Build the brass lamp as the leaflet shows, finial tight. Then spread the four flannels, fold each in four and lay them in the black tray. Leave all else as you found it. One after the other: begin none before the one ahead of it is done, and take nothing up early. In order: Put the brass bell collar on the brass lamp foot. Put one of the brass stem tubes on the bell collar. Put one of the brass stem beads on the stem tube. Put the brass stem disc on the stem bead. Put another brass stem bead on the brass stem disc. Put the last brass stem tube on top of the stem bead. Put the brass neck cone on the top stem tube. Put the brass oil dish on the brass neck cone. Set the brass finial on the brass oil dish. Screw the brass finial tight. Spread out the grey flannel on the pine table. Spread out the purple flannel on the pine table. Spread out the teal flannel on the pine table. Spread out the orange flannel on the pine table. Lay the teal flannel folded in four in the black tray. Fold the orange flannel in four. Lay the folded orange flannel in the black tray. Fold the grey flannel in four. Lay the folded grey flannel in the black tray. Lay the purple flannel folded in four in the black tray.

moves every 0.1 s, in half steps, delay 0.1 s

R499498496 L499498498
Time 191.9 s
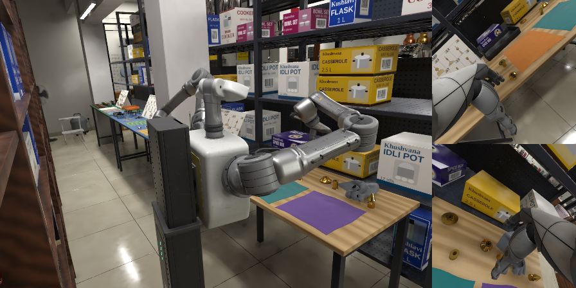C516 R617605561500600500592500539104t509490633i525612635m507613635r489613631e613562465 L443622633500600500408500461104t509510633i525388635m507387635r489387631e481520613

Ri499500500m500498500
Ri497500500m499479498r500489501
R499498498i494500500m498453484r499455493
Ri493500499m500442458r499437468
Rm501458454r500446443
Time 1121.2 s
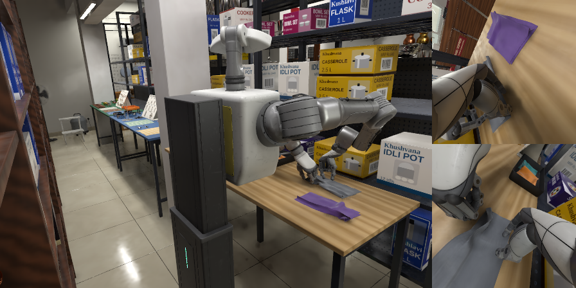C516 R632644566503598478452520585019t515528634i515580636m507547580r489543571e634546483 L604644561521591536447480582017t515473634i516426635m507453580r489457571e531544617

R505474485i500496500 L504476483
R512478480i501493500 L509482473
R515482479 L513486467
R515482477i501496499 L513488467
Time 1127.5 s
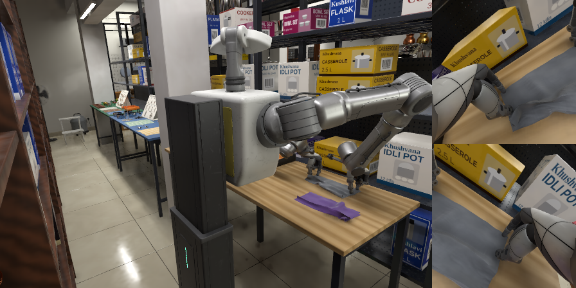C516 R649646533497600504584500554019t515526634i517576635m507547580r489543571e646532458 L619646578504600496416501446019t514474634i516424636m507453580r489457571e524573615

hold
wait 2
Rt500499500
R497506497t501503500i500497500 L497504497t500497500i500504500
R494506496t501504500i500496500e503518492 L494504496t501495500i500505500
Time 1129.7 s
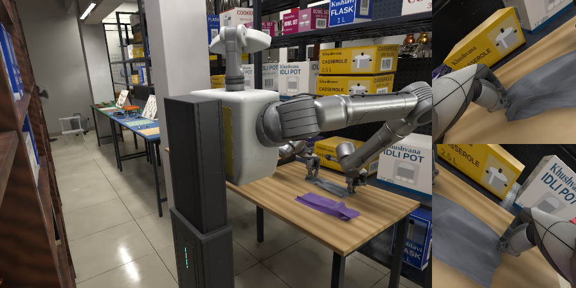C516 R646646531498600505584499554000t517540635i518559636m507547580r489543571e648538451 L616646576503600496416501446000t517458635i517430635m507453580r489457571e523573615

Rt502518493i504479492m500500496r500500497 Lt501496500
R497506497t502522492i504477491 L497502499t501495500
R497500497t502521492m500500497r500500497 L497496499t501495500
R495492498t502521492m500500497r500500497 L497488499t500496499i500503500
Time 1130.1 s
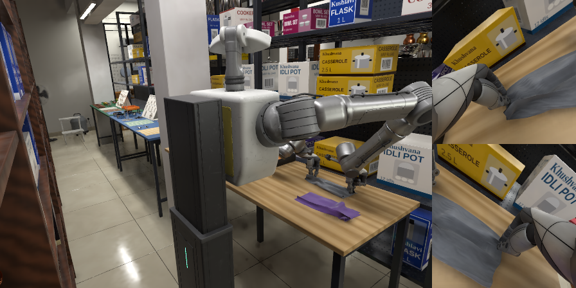C516 R646646531498600505584500554000t517541635i518557636m507547576r489543569e648538451 L616646576503600496416500446000t518454635i517429635m507453580r489457571e522573615

R494482496t502521492m500500497r500500497 L497480497t501490496i501510498m500500497r500500498
R494474496t502521492m500500497r500500497 L494472496500500500500t501484493i502517495r500500497
R493472494t502521492m500500497r500501497 L493470494t501485493i502516494m500500496r500500497
R491472495t502521492m500500497r500501497 L493474494t501485494i502515495m500500497r500500497
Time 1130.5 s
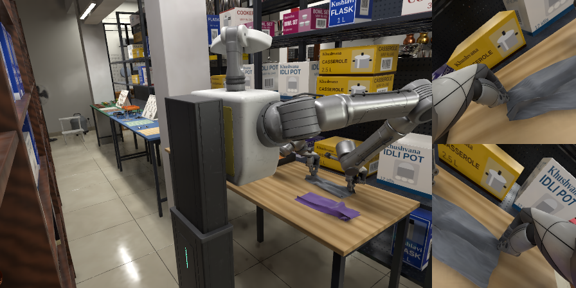C516 R645642530497600505584500554000t517541635i518556636m507547573r489543565e648534449 L616642576503600496416500446000t519449633i517434635m507453578r489457569e522571616

R491474495t502521492m500500497r500501497 L493476494t501485494m500500497r500500497
R491476493t502521492m500501497r500501498e498476501 L491474495t501485494m500500497r500500497e502480506
R491476493t502521492r500501498 L491474493t501485494m500500497r500499497
R491474493t502521492r500502499 L491474493t501485494m500500497r500499497
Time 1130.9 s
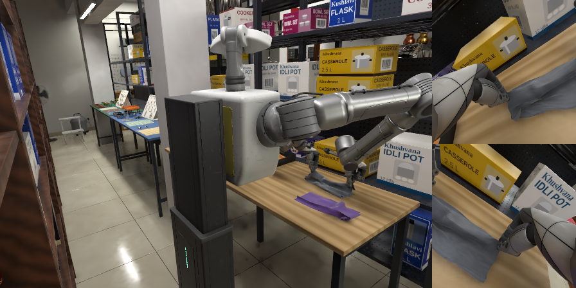C516 R643637529498600505584499554000t517541635i518556636m507548569r489545561e647529448 L614637575503600496416500446000t519448633i517434635m507452574r489457565e522567617

R491474493t502521492m500501499 L491474493t501485494m500500497r500499497
R491478495t502521492 L491478495t501485493i503516494m500500497r500499497
R494484496t502521492 L494484496t501485493m500500497
R497490497t502521492 L497488497t501485493m500499497r500499499
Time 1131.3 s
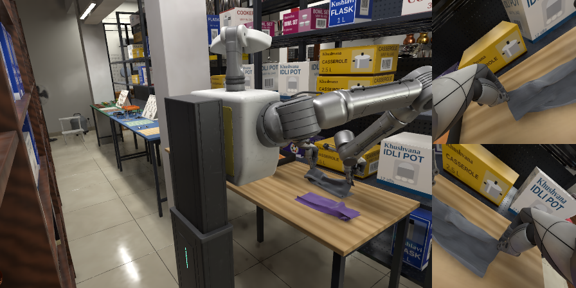C516 R642632528498600505584499554000t517541635i518556636m507549568r489546561e647526447 L612632574503600496416500446000t519448633i517433635m507452570r489455561e521565618

R497494499t502521492 Lt501485494r500498499
Rt502521492 Lt501485494
Rt502521492 Lt501485494
Rt502521492 Lt501485493
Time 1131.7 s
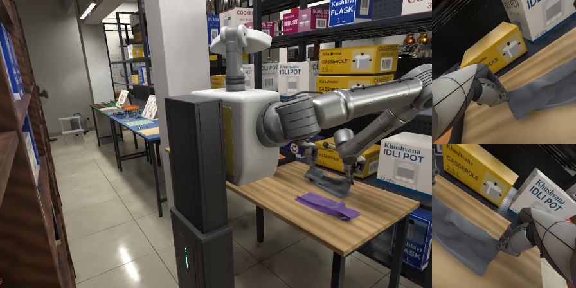C516 R641631528498600505584500554000t517541635i518556636m507549568r489547561e647525447 L612631574503600496416500446000t519448633i517433635m507451568r489453560e521564618

Rt502521492 Lt501485493
Rt502521492 Lt501485493
R499500498t502521492 L499500498t501485494
R499504498t502521492 L500504500t501485494
R502510499t502521492 L500508500t501485494
R505516502t502521492 L500510500t501486493
R503518503t502521492 L503512501t501486493
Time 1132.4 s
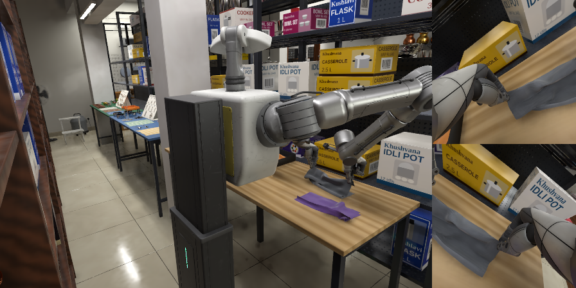C516 R642633528497600504584500554000t517541635i518556636m507549568r489547561e647528447 L613632574503600496416500446000t519447633i517433635m507451568r489453560e521565618

R503518503t502521492e500516511 L503514501t501486493
R505518502t502521492e500514511 L501514502t501485494
R504518500t502521492 L501512502t501485494i502516495
R504520500t502521492 L503512501t501485494
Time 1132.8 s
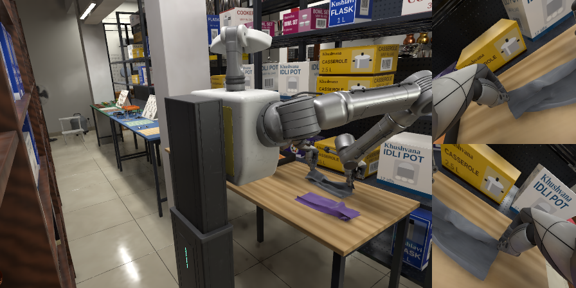C516 R644638529498600504584500554000t517541635i518556636m507549568r489547561e648531449 L613636575503600496416500446000t519448633i517433635m507451568r489453560e521567617

R503520501t502521492 L502512499t501485494
R503516501t502521492 L502512499t501485493
R497514499t502521492 L503512501t501485493
R491514495t502521492 L502514499t501485493
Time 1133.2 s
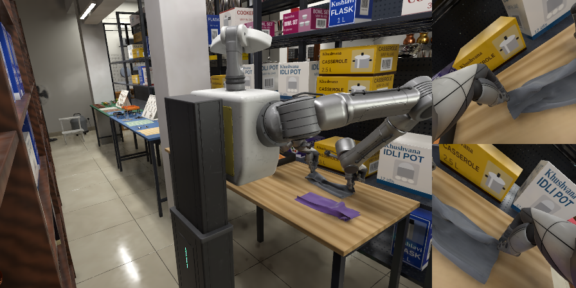C516 R644642530497600504584500554000t517541635i518556636m507549568r489547561e648535449 L614639575503600496416500446000t519448633i517433635m507451568r489453560e522569616

R486512491t502521492 L499512498t501485493
R483508490t502521492 L497512499t501485493e504502499
R482504488t502521492 L497510497t501485493
R482500488t502521492 L493508494t501485493
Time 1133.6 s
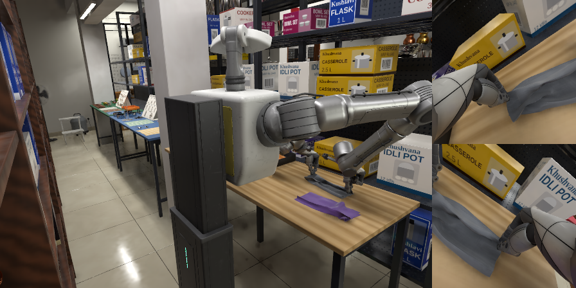C516 R641644528498600505584500554000t517541635i518556636m507549568r489547561e648537449 L614642575503600496416500446000t519448633i517434635m507451567r489453560e522570616

R480498488t502521492 L491506493t502485494
R481500490t502521492e503512492 L491502493t502484494
R486500493t502521492e503516490 L493500492t502484494
R491500495t502521492e503514492 L495500493t501485493
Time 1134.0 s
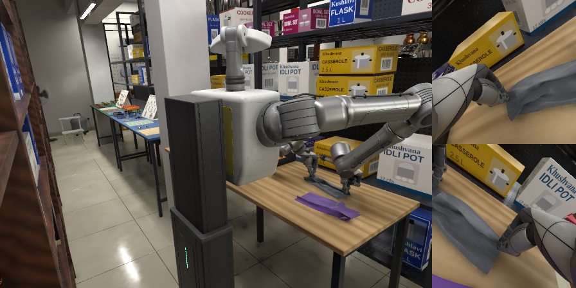C516 R638644526498600505584499554000t517541635i518556636m507549568r489547561e648539447 L613643573503600496416500446000t519448634i517433635m507451567r489453560e521572616

R496500495t502521492e501506497 Lt501485493i503517494
Rt502521492e500502500 Lt501485493
Rt502521492 L497498499t501484493
Rt502521492 Lt502484493
Rt502521492 Lt502484493
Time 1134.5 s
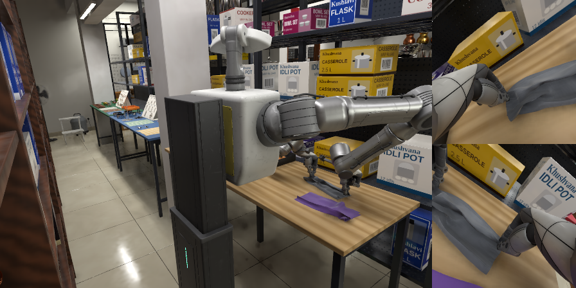C516 R637645525498600505584500554000t517540635i518556636m507549568r489547561e648540446 L612643573503600496416500446000t519448633i517434635m507451567r489453560e521572616

Rt502520492 Lt502484493
Rt501512495i502489495m500499503r500499502 Lt502484493
Rt499495499i499508500m500498508r500499506 Lt502484493
R499496498t497484500i497521500m500499508r500496508 Lt502484493
Rt497480500i497523499m500500507r500497508 Lt502484493
Rt497485500i498517499m500500502r500499505 Lt502484493
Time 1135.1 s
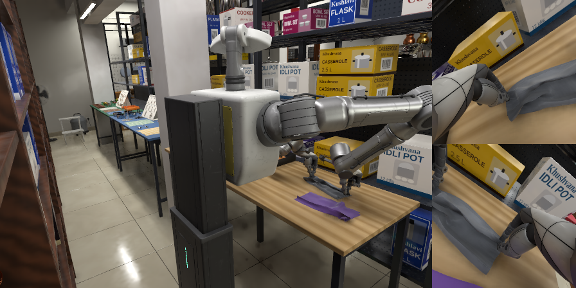C516 R637644525498600505584500554010t515532634i517569636m507547575r489543567e649540446 L612643573503600496416500446000t519448633i517434635m507451567r489453560e521572616

Rt499495500i500506500m500500502 Lt502484493
Rm500500502 Lt502484493
Lt502484493
Ri500499500m500500502 Lt502484493
Lt502484493
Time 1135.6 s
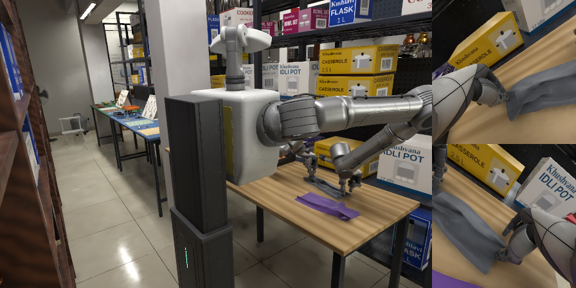C516 R637644525498600505584500554024t514523634i516579636m507547580r489543571e649540446 L612643573503600496416500446000t519448633i517434635m507451567r489453560e521572616

R500496500 Lt502484493
Lt502484493
R500496500 Lt502484493
R499496498 Lt502484493
R499496498 Lt502484493
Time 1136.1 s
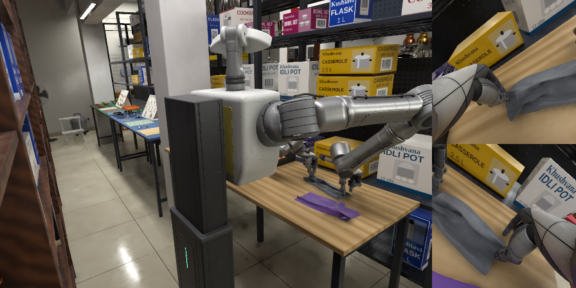C516 R638644526497600505584500554024t514523634i516579636m507547580r489543571e649539446 L612643573503600496416500446000t519448633i517434635m507451567r489453560e521572616

R499496498 Lt502484493
Lt502484493
Lt502484493
Lt502484493
Lt502484493
R499498498 L499496498t502484493
R500494496501500502500 L499486498t502484493
